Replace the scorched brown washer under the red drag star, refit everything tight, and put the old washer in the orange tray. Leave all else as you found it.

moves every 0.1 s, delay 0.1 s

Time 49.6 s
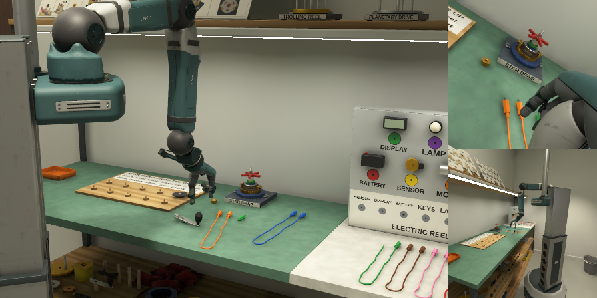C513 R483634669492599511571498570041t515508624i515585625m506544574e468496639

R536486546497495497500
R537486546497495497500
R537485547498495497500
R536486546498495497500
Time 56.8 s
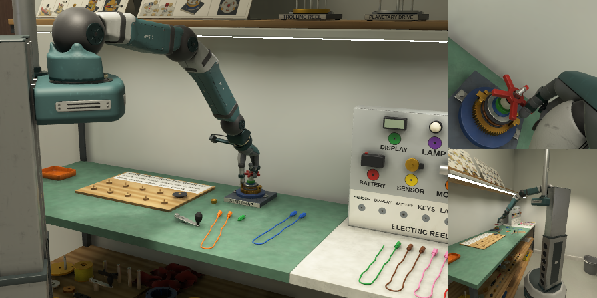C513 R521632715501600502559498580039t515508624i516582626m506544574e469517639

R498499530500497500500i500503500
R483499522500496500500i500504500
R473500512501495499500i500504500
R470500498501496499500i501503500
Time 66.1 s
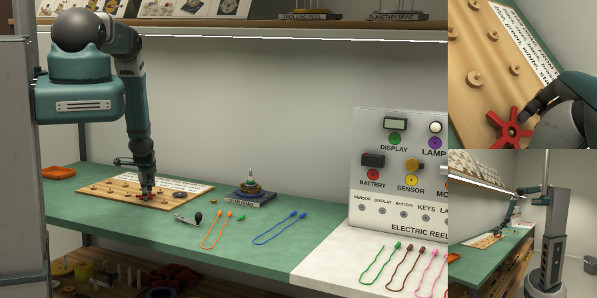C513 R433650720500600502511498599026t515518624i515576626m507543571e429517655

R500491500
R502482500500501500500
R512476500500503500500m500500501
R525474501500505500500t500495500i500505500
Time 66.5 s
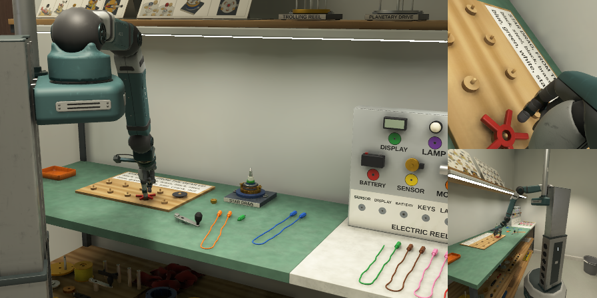C513 R433646720500600502512498599027t515518624i515576626m507544573e429513655

R541477502500508500500t500483500i500517500
R554482503500510500500t500473499i500527498
R560484503500510500500t500477499i500522498
R562484503500510500500
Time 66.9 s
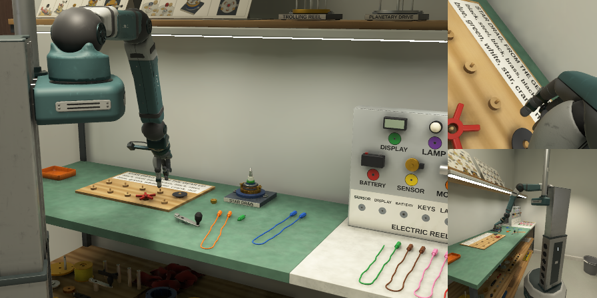C513 R449636721500600502523498597050t515503625i515592626m507544574e438505654

R562484502500510500500
R562484503500510500500
R562484503500509500500
R562485502500509499500
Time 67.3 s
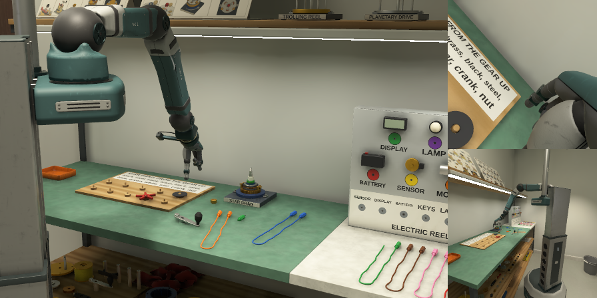C513 R476629723500600502538498593070t515489623i515604624m507544574e450503650

R562485502500509500500
R561487502500508500500
R558491502500507499500
R551496501500507499500
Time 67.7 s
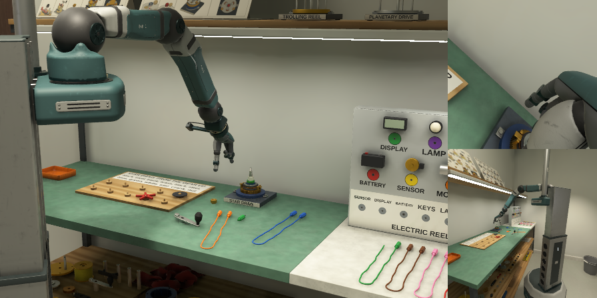C513 R502623724501600501550498587070t515489623i515604624m507544574e461506645

R538499501501505500500
R526501500501503500500
R513501500
R505500499
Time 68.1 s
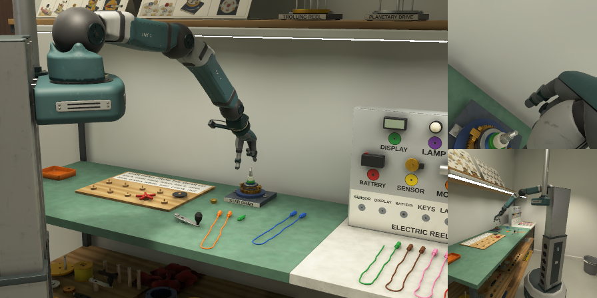C513 R519622725501600501556498583070t515489623i515604624m507544574e467516641

R501499499500500500500
hold
R500500500
hold
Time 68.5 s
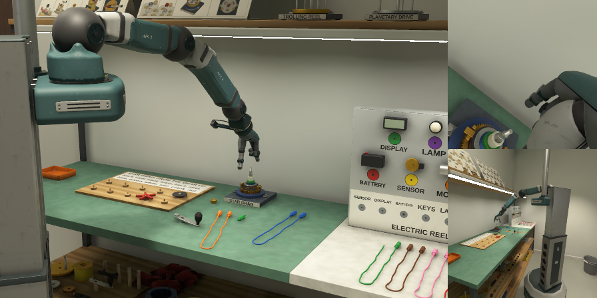C513 R520622725501600501557498582070t515489623i515604624m507544574e467517640

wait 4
Ri501500500
Ri503501500m499501511
Rt500499500i506501500m498512533
Ri507502500m499541547
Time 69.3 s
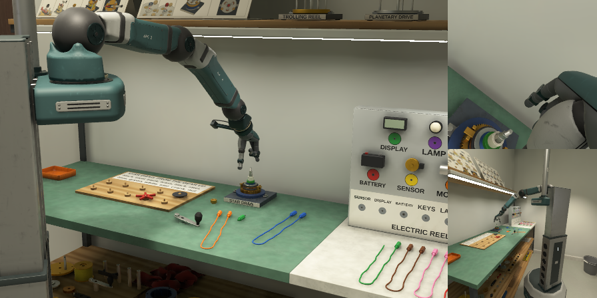C513 R520622725501600501557498582069t515489623i516604624m506544577e467517640

Ri506501500m501554538
Rt500499500m502549517
Rm501528502
Rm500512499
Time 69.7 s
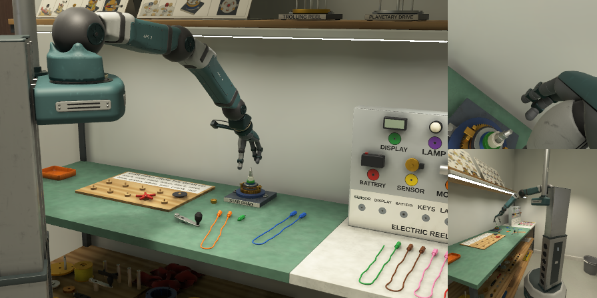C513 R520622725501600501557498582096t515488623i524606624m506594626e467517640

hold
R501503501t500512501i500484501m500487500
R502508503t500516501m500487500
R504513505t500515501i500487500m500488500
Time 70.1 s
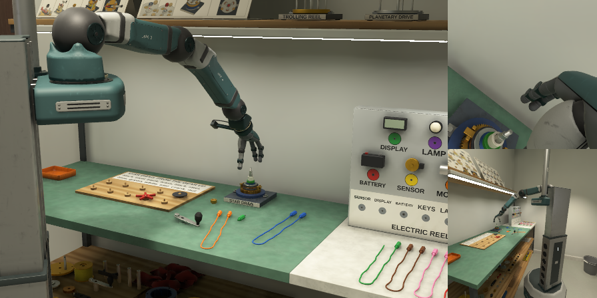C513 R520623725501600501557498582096t515490624i524602625m506603625e467518640

R504515505t500503500i500499500m500499500
R503515504t500507500i500496500m500495500
R502515503t500502500i500498500m500499500
R501511501t500507500i500496500m500497500e491544485
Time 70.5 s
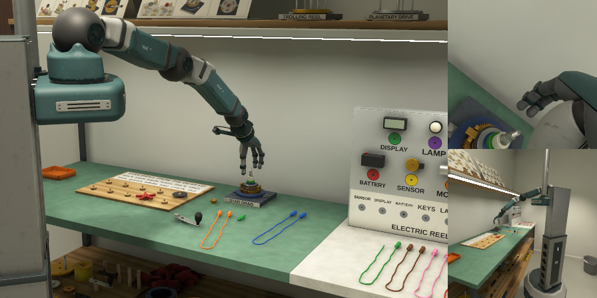C513 R522629727501600501557499582073t515503624i524590625m506592625e465532638

R500506499t500501500i500499500m500497500e495523491
Rt500499500e498506497
Rt500498500i500501500
R500500500
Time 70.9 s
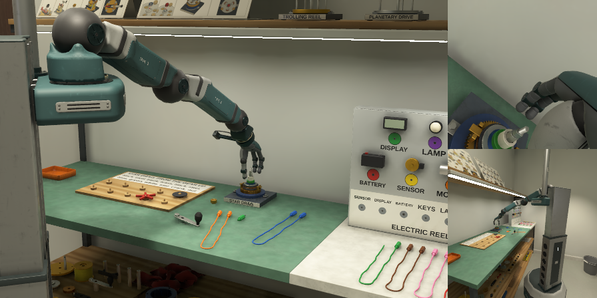C513 R522632727501600501557498582065t515507624i524587625m506588625e463544634

hold
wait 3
Re498505498
Re498506497
Re499502499
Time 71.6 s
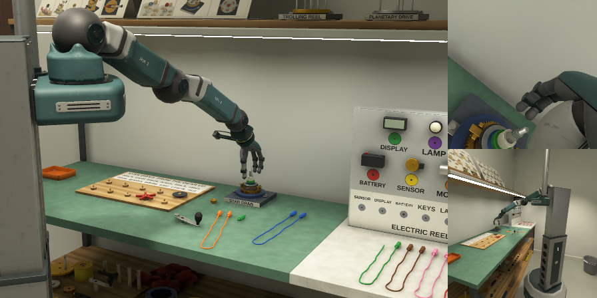C513 R522632727501600501557498582066t515506624i524587625m506587625e462545634

Re500499500
Re500499500
Re500500499
Re500500499
Re500500499
R500499500t500505500i500494500m500495500e502492503
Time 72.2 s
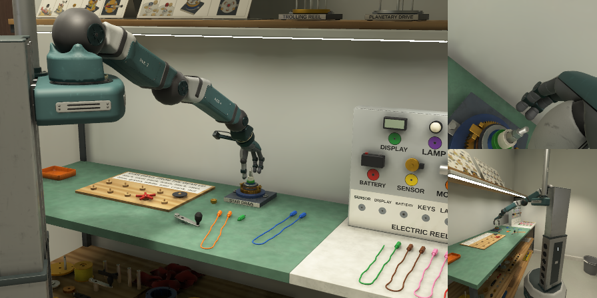C513 R522632727501600501557498582066t515506624i524587625m506587625e462545634

R501493501e508464512
R500487500m500495500e511451515
R500479499t500504500i500495500m500495500
R499470499500500500500t500504500i500495500m500495500
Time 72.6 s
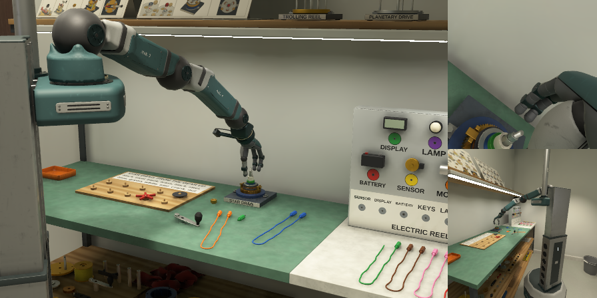C513 R522629728501600502557498582057t515510624i524582625m506583625e465533638

R500462500t500504500i500495500m500495500
R500460500500500500500t500504500i500495500m500495500
R500466500t500504500i500495500m500495500
R500475500t500504500i500495500m500495500
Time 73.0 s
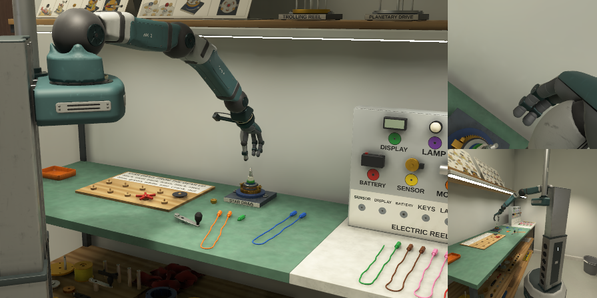C513 R522614728502600502557497582047t515515624i524576625m506577625e467512641

R500484500t500504500i500495500m500495500
R500493500t500504500i500495500m501495500
Rt500505500i500495500m501495500
Rt500505500i500495500m500495500
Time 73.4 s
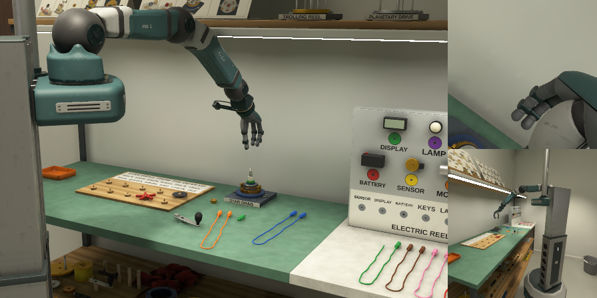C513 R522607728501600502557498582036t515519624i524570625m506570625e467504641

Rt500505500i500495500m500495500
Rt500505500i500495500m500495500
Rt500505500i500495500m500495500
R500502500t500505500i500495500m500495500
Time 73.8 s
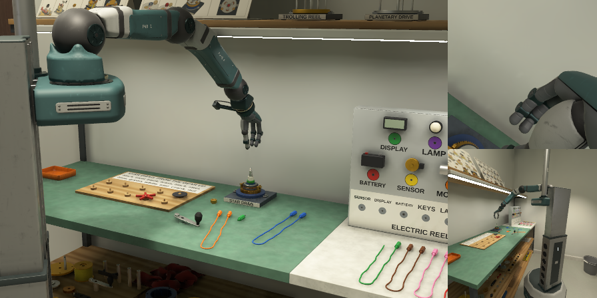C513 R522607728501600502557498582024t515525625i524564625m507564625e467505641

R500507500t500505500i500495500m500495500e500507500
R500514499t500505500i500495500m500495500e500513500
R500521499t500505500i500495500m500495500e500520500
R500523500t500505500i500495500m500495500e500523500
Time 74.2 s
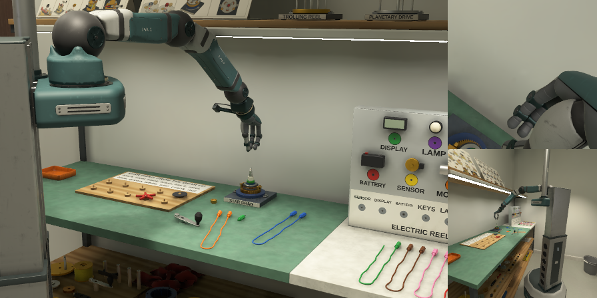C513 R522610728501600502557498582012t516531625i524558626m507558625e467508641

R500522500t500505500i500494500m500495500e500522500
R500519500t500506500m500495500e500520500
R500520500t499506500e500521500
R500521500t499506500e500521500
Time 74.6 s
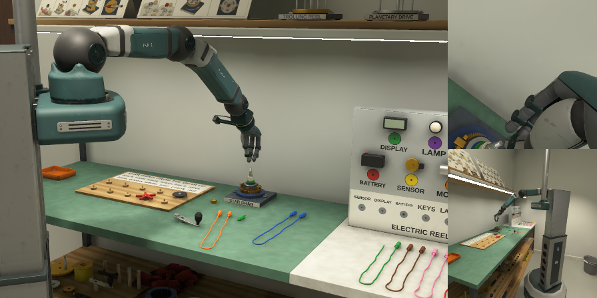C513 R522620728501600502557498582000t516537625i524552626m507552626e467518641

R500519500t500503499i499498499m500498499e500519500
R500516500t501507497i499495498m499496498e500517500
R501519500m499496498e500519499
R501522501i499496499e500521500
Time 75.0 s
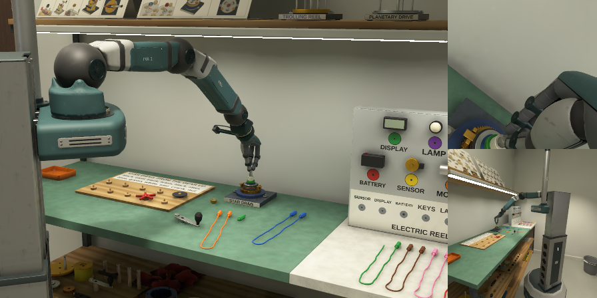C513 R522628727501600502557498582000t515539625i523549625m506549624e467526641

R500525500e499523500
R500530499e500524500
R500526501e499520500
R499521500e499516500
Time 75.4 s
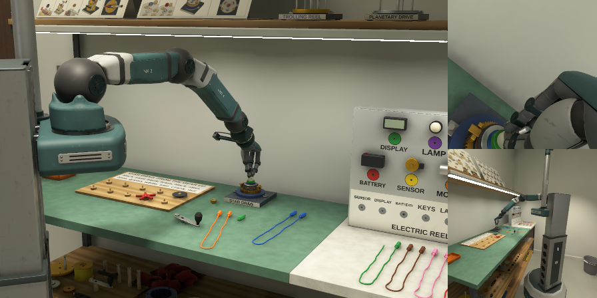C513 R523633728502600503557497582000t515536625i525551626m505541620e467532641

hold
hold
hold
R499518500
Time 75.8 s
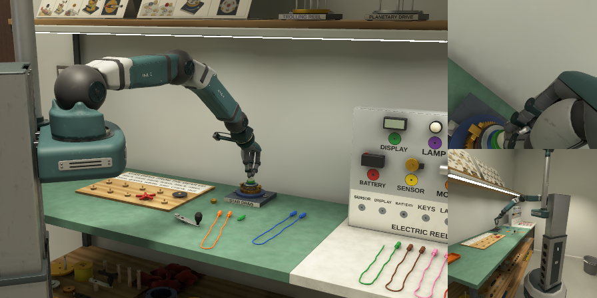C513 R522633727502600503557497582000t516536625i525551626m505541620e467533640

R499515500
R499510500
R499504500
R500500501
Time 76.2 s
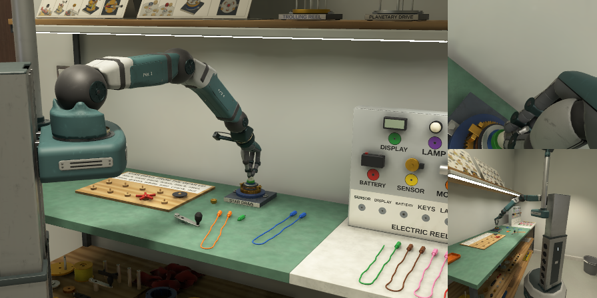C513 R522632727501600502557497582000t516537625i525552626m505542620e467532640

R500496501t500508498i498495498m501503502
R500494501t500503500i499498500m500501501
R500494501t500499500i500501500m500501500
Rt500497500i500502500m500503500
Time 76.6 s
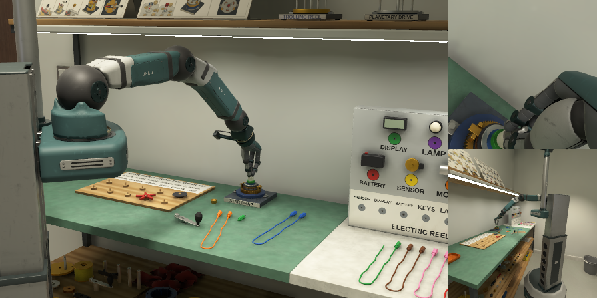C513 R522632727501600501557498582000t516537625i525553627m505543621e467530640

R500497501t500495499i500505500m500505499
Rt499484499i501521499m500519502
Rt499475499i499536496m500542503
Rt499474499i500534496m500552502
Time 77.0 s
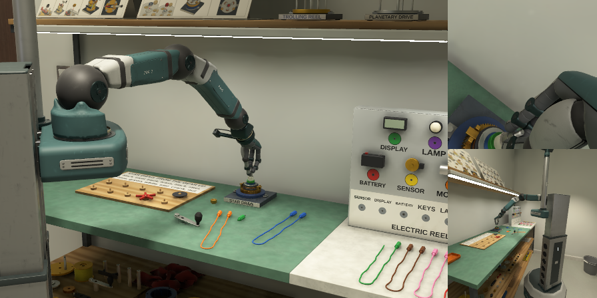C513 R522630728501600502557498582007t516530625i525557627m505548619e467529640

Rt500484500i499520499m501529502
Rt500493500i499505501m501507501
Rm501495502
hold
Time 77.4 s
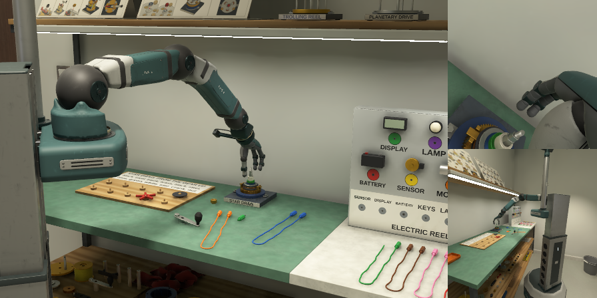C513 R522630728501600502557498582069t515506625i524589625m506592624e467529640

R500505500
R500511499
R500514499
R500514500
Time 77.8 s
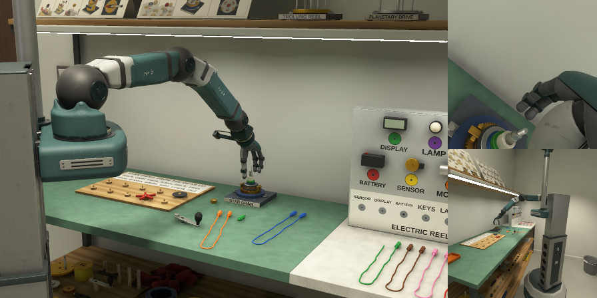C513 R522632728501600502557498582067t515506625i523588625m507587625e467531640

R500514500
R500515499
R500513500
R500512500t500504500i500494500m500495500
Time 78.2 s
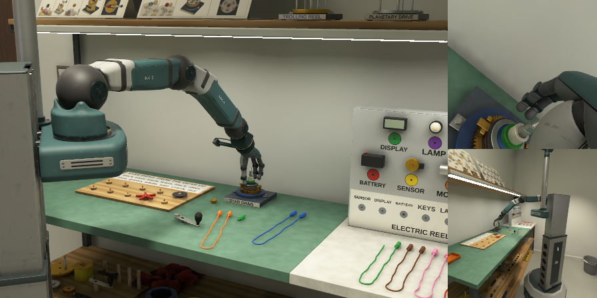C513 R522639728501600502557498582067t515506625i523588625m507587625e467537641

R500507500
Rt500504500i500495500m500495500
Rt500504500i500495500m500495500
Rt500504500i500495500m500495500
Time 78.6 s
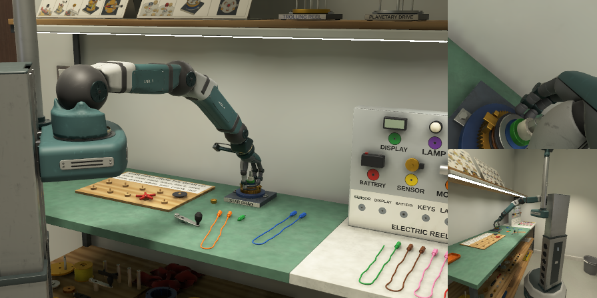C513 R522642727501600502557498582058t515509625i523582625m506583625e467540641

Rt500504500i500495500m500495500
Rt500504500i500495500m500495500
Rt500499500i500499500m500495500
Rt500501500m500499500
